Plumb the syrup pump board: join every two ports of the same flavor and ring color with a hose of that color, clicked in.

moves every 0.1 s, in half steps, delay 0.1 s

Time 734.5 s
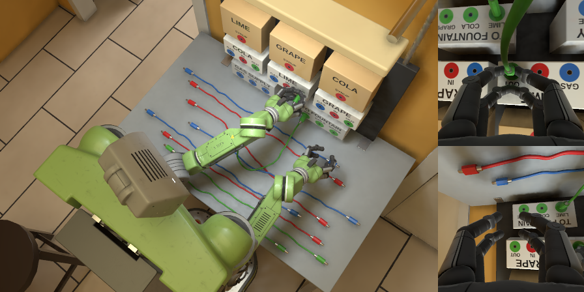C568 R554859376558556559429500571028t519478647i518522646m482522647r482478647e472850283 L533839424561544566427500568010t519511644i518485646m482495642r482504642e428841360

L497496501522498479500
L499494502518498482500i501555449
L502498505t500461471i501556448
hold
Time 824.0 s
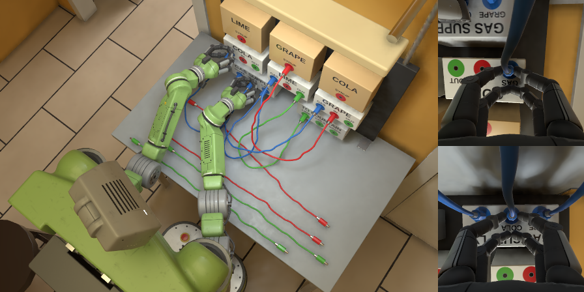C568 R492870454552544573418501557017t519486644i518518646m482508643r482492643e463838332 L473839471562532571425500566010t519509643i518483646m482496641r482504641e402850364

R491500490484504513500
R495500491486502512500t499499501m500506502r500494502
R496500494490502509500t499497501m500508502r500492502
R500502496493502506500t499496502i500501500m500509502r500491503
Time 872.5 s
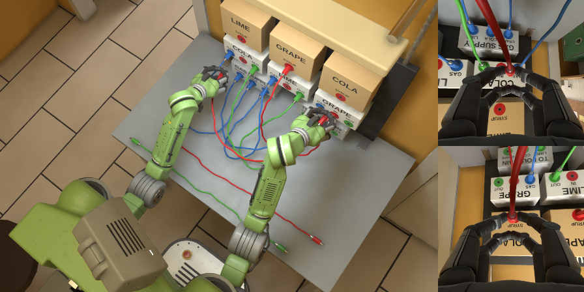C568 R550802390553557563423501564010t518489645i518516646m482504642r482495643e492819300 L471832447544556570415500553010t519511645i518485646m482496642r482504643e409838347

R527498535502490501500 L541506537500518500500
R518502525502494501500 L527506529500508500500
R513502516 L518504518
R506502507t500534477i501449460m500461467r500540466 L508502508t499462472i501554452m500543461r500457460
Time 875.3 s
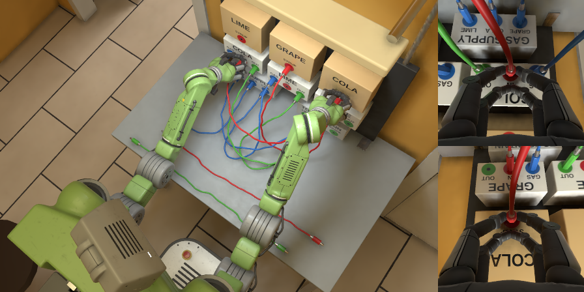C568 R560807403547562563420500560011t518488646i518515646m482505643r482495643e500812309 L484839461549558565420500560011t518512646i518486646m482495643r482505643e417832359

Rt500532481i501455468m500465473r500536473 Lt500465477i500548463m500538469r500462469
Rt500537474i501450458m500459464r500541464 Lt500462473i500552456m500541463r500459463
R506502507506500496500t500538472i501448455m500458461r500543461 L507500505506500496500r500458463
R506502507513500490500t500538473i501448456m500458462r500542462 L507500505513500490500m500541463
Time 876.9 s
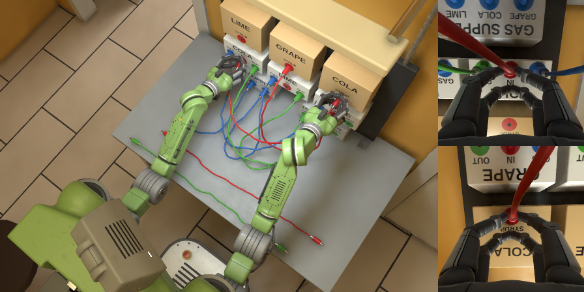C568 R560807403558530576420501560010t519490645i518516645m482504642r482496642e493831300 L483840460558527577420500560010t519511645i518485645m482496642r482504642e410846349

L508492508503500499500
R505494504499496502500 L506490507497504503500
R507492505497494503500 L506490507491506507500
R511494509497494501500i501445448 L510490513493506506500
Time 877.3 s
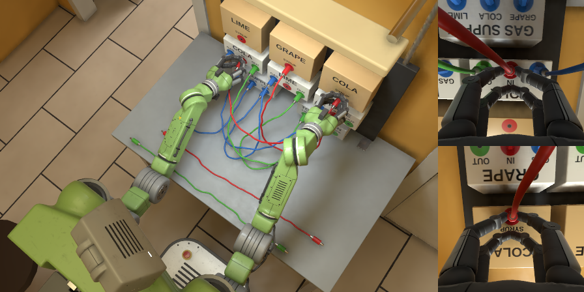C568 R560807404555533577419500558010t519490645i518516645m482504642r482495642e494830300 L484840461558532574421500562010t519511645i518485646m482496642r482504642e411844351

R516498518502496501500i501445448 L516492520
R522498524t500540468i500445450 L520492526501502498500t500460469i500556449m500545456
R524498530503496499500 L524492530502502496500
R523500529 L524494530503502497500
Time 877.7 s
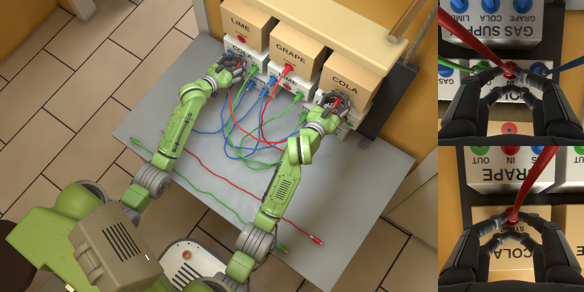C568 R561806405553533578417500556010t520490644i518516645m482504642r482496642e496828302 L484838462560534573423500563009t519508643i518484645m482496642r482504642e412842354

R519506523
R514506519503502499500 L515504517
R508504512 L511504511501498498500
R507504509500502500500 L510504508
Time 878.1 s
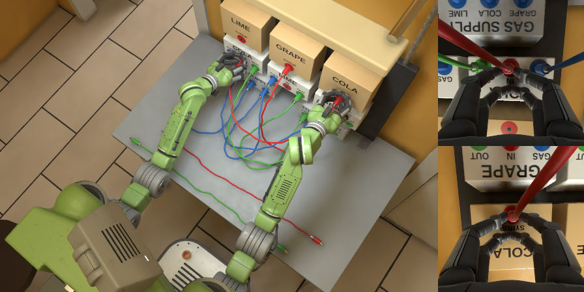C568 R561806405554532578418500557010t520491644i518516645m482504642r482496642e496829301 L484838462560534573423500563009t519508643i518484645m482496642r482504642e412842354

hold
hold
hold
hold
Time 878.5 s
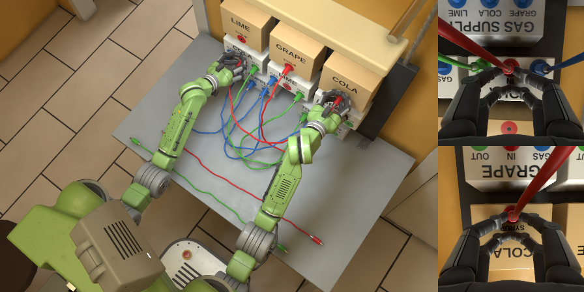C568 R561806405554533578418501557010t520491644i518516645m482504642r482496642e496829301 L484838462559534573422500563009t519508643i518484645m482496642r482504642e412842354

L509504510
L504502506
L502500501500500500500t499470480i500549465m500537469r500462469
L502500501t500489495i500520492m500515492r500485492
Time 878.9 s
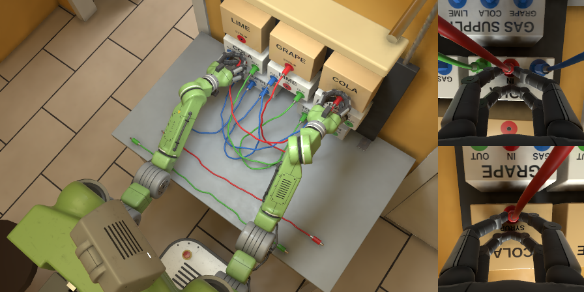C568 R562806405554532578418501557010t520491644i518516645m482504642r482496642e496829301 L484838462559534573423500563009t519509643i518484646m482496642r482504642e412843353

L502500501t500501500i500500501m500501500r500499500
Li500499500m500499500r500501500
Lt500501499i500499499
Lt500501499i500499499m500500499r500501499
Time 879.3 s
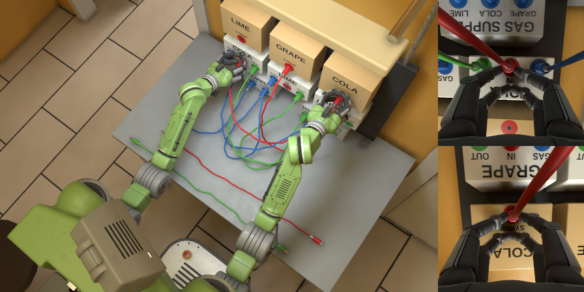C568 R561806405554532578418501557010t520491644i518516645m482504642r482496642e496829301 L484838462560534573423500563014t519511644i518481647m482493643r482507643e412843353

hold
hold
hold
L501502498494500504500t500499500
L498502495490498509500
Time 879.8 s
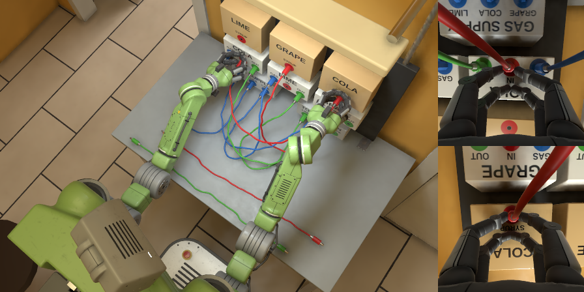C568 R561806405554532578418501557010t520491644i518516645m482504642r482496642e496829301 L484838462560534573423500563015t519512643i518481646m482493643r482508643e412843353

L495500491486496512500
L494502489483496515500i500502500
L495502491481496514500
L497504492482498512500
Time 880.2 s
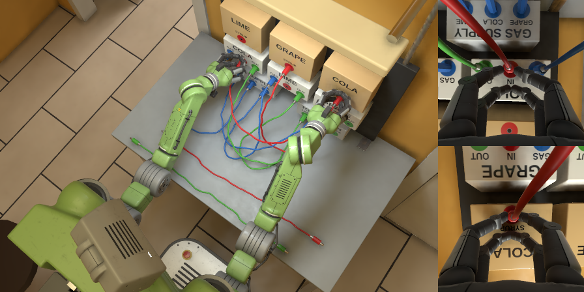C568 R561806405554532578418501557010t520491644i518516645m482504642r482496642e496829301 L483838460554547570421500561015t519511643i518481646m482493643r482508643e413838355

L497504492486498512500
L498502495490498509500t500501501m500496501r500503501
L499500497491498505500t500504502m500492502r500507502
L501502498494500504500t500506503m500491503r500508503
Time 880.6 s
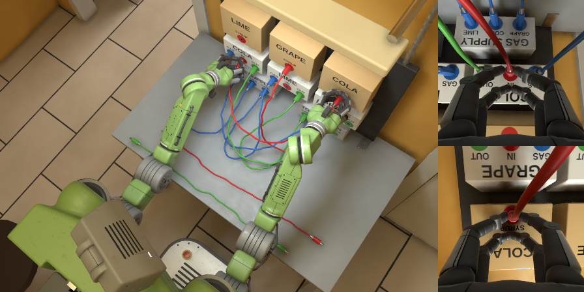C568 R561806405554532578418501557010t520491644i518516645m482504642r482496642e496829301 L482839458550556566420500560014t519512644i518482646m482491643r482509643e415835357

L501504498497500503500i500499501m500493503r500507503
Lt500503502m500495502
Lt500502501r500503501
hold
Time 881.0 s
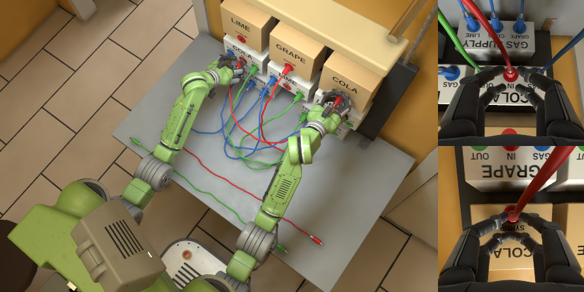C568 R561806405554532578418501557010t520491644i518516645m482504642r482496642e496829301 L481839457549559565420500560021t519518647i518481647m482482646r482518646e415834357

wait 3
L505502504
hold
L503502503
hold
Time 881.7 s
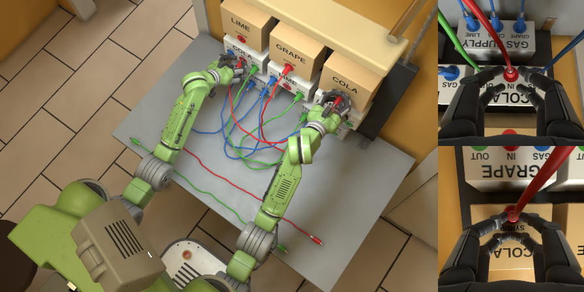C568 R561806405554532578418501557010t520491644i518516645m482504642r482496642e496829301 L482839458549559565420500560021t519518647i518481647m482482646r482518646e415834357

L501502503
Lt500499500i500501500r500499500
L504502502500496500500
L506502500500490500500i500502500m500501500
Lt500495500i500506500m500504500r500495500
L504502502499496502500
